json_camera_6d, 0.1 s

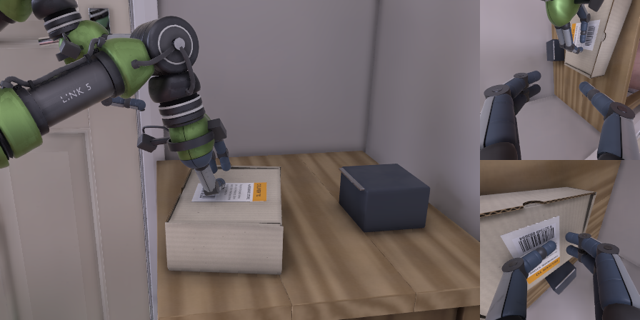R -35 23 794, 28 50 82, -6 -84 54, 14, tips 0 -14 144, 12 17 146, -12 17 147. L -153 -126 814, 86 49 11, -50 81 31, 59, tips 0 39 145, 12 -37 147, -12 -38 147. Base. Camera 377, 0 -95 -33
{"right": {"position": [-0.035, 0.023, 0.794], "rotation": [-0.959, 0.200, 0.202, -0.063, -0.842, 0.535], "gripper": 0.014, "thumb": [0.000, -0.014, 0.144], "index": [0.012, 0.017, 0.146], "middle": [-0.012, 0.017, 0.147]}, "left": {"position": [-0.153, -0.126, 0.814], "rotation": [-0.066, 0.324, -0.944, -0.498, 0.809, 0.312], "gripper": 0.059, "thumb": [0.000, 0.039, 0.145], "index": [0.012, -0.037, 0.147], "middle": [-0.012, -0.038, 0.147]}, "base": [0.000, 0.000, 0.000]}

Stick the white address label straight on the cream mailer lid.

{"right": {"position": [-0.037, 0.021, 0.794], "rotation": [-0.961, 0.192, 0.198, -0.059, -0.843, 0.535], "gripper": 0.021, "thumb": [0.000, -0.021, 0.146], "index": [0.012, 0.017, 0.146], "middle": [-0.012, 0.017, 0.147]}, "left": {"position": [-0.153, -0.126, 0.815], "rotation": [-0.066, 0.323, -0.944, -0.498, 0.809, 0.312], "gripper": 0.060, "thumb": [0.000, 0.039, 0.146], "index": [0.012, -0.038, 0.147], "middle": [-0.012, -0.038, 0.147]}, "base": [0.000, 0.000, 0.000]}
